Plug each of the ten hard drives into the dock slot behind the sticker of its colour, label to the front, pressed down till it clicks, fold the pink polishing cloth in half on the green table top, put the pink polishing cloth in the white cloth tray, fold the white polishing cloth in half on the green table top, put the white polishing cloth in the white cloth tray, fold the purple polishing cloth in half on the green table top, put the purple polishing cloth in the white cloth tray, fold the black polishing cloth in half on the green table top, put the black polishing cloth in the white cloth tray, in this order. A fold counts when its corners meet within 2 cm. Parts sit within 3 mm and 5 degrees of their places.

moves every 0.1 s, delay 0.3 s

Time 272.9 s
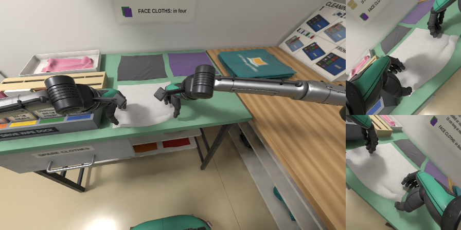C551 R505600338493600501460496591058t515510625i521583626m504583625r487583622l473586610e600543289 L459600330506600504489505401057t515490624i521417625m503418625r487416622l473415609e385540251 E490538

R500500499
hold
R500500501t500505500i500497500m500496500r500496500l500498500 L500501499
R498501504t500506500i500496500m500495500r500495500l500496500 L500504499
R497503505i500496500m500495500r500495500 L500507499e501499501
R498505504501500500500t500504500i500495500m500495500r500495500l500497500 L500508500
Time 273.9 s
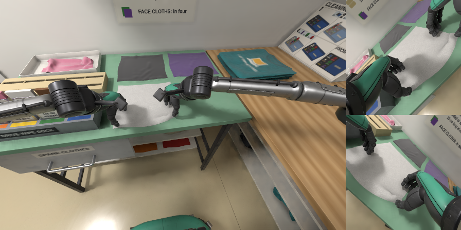C551 R505602339494600502460496591043t515518625i521576625m504576625r487576622l473580610e599544289 L459603330506600504489505401057t515490624i521417625m503418625r487416622l473415609e385541252 E490538

Rt500501500i500500501m500499500r500499500 Lt500497500i500501500m501501500r500504500l500504500
R500502500i500501500r501500500 Lt500492500i500504500m501502500r500507500l500507500
Rt500499500i500501500m500499500r500499500l500498500 Lt500496500m500503500r500503500l500502500
Rt500501500i500499500 L500502501t500494500i500502500m500501500r500504500l500503500
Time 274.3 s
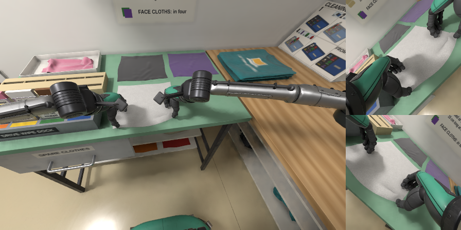C551 R505604340493600502460495591039t515520624i521573625m504575625r487575622l473578610e599545290 L459604330506600504489505401057t515490624i521418625m504418625r487417622l473416609e385541252 E490538

Rt500502500i500497500m500497500r500497500 Lt500499500m500501500r500501500l500501500
Rt500504500m500499500r500494500l500494500 L500502502t500498500r500501500
Rt501510499i500495499m500498500 Lt501490500i500504500m500503500r500503500l500503500
Rt501518496i500492498m500496499r500496500l500495500 L500502502501500500500t500495500i500503500m500503500r500501500l500501500
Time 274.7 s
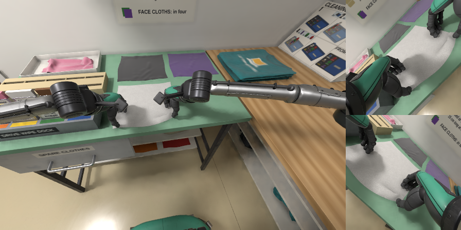C551 R505604340493600502460495591038t515520624i521573626m504573625r487574622l472576610e599545290 L459604330506600504489505401054t515489624i521421625m504420625r487423622l473421609e386541252 E490538

R500501501501500501500t501518496i500492498m500495499r500497500l500497500 Lt500498500i500505500m500505500r500502500l500502500
Rt501515496i500492499m500494499r500497500l500496500 Lt501490500m500502500r500503500l500503500
Rt500503500i500497500m500497500r500496500l500496500 Lt500498500i500500501r500501500l500501500
Rt500498501m500498500r500496500l500496500 Lt501492500i500502500m500502500r500503500l500503500
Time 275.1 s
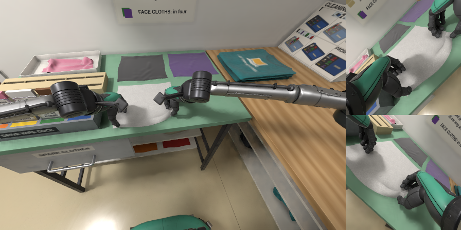C551 R505604339493600502460495591017t516535621i521565624m504569624r487568622l472570610e599545290 L459603330506600504489505401051t515490624i521424625m504424625r487425622l473423609e386541252 E490538

Rt499495502r500496500l500496500 Lt501480498i500508499m500505499r500504500l500504500
Rt499494502i500501501 Lt500496500i500502500m500501500r500500499l500501500
Rt500494502i500502501m500500501r500498500 Lt501486498i500506499m500503499r500504500l500504500
Rl500499500 Lt500497500i500496500m500498500r500497500l500497500
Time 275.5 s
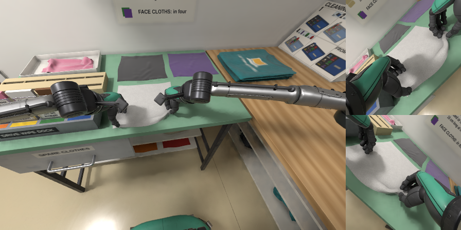C551 R505604339493600503460494591012t516536622i521562624m504566624r487562622l472564610e599545289 L459604330506600504489505401038t515482624i521431625m504428625r487429622l473427609e386541252 E490538

Rt500497501r500499500 L500502501
Rr500499500l500499500 Lt500497501
hold
Li500501500m500501500r500501500l500501500
